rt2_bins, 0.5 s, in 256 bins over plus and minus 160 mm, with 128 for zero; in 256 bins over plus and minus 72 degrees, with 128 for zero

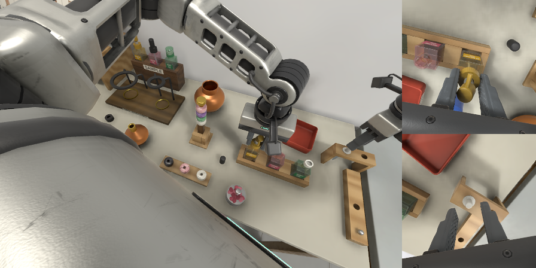R 524 -163 122, 0 0 -100, 86 -51 0, 34. L 370 57 107, 6 -3 -100, -24 97 -5, 28. Base. Head 37 57. Camera 96 42 503, 43 33 -84, 60 -80 0

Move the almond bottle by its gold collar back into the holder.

0 128 128 128 128 128 128 177 126 129 125 129 129 128 205 128 128 128 128 128
